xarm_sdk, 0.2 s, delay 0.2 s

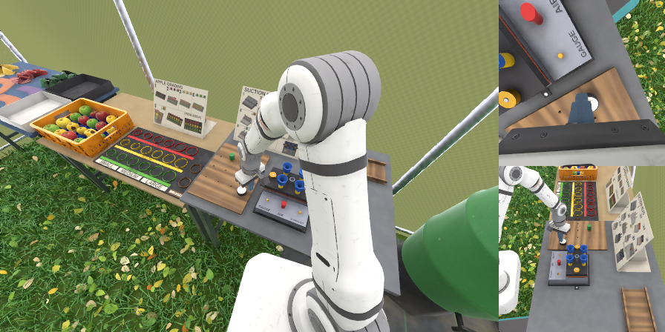R 404 292 96, 0 0 -100, -84 54 0, 0. Base. Camera -2 172 737, 62 19 -76, 29 -96 0
arm.set_servo_cartesian([403.8, 292.2, 95.6, 180.0, -0.1, -122.9])
arm.set_gripper_position(0)
base.move(0.0, 0.0, 0.0)

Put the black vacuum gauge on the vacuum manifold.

arm.set_servo_cartesian([413.8, 330.8, 85.7, 180.0, -0.1, -122.9])
arm.set_gripper_position(309)
